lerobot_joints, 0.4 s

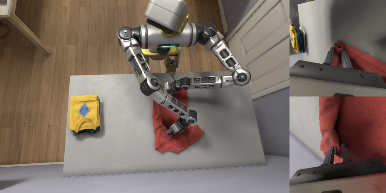R joints 90 -17 -121 45 -98 86 -146, 549 3 834, 29 -48 -82, -43 71 -57, 22. L joints 87 34 -119 128 -125 24 -73, 281 -38 829, -2 -71 -71, 2 71 -71, 24. Torso joints 361. Base. Camera 594 -195 1902, -26 6 -96, 8 100 4
{"right_j1.pos": 89.8, "right_j2.pos": -17.4, "right_j3.pos": -120.8, "right_j4.pos": 44.9, "right_j5.pos": -97.7, "right_j6.pos": 86.5, "right_j7.pos": -146.3, "right_grip.pos": 20, "left_j1.pos": 87.0, "left_j2.pos": 33.8, "left_j3.pos": -118.8, "left_j4.pos": 127.6, "left_j5.pos": -124.9, "left_j6.pos": 24.0, "left_j7.pos": -73.1, "left_grip.pos": 21, "t1.pos": 360.8, "forward.pos": 0.0, "left.pos": 0.0, "turn_left.pos": 0.0}

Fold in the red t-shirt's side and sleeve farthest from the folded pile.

{"right_j1.pos": 89.2, "right_j2.pos": -20.6, "right_j3.pos": -120.4, "right_j4.pos": 40.8, "right_j5.pos": -97.4, "right_j6.pos": 87.5, "right_j7.pos": -147.5, "right_grip.pos": 20, "left_j1.pos": 89.5, "left_j2.pos": 36.5, "left_j3.pos": -120.8, "left_j4.pos": 129.3, "left_j5.pos": -122.6, "left_j6.pos": 22.4, "left_j7.pos": -75.5, "left_grip.pos": 21, "t1.pos": 360.8, "forward.pos": -0.1, "left.pos": 0.0, "turn_left.pos": 0.0}
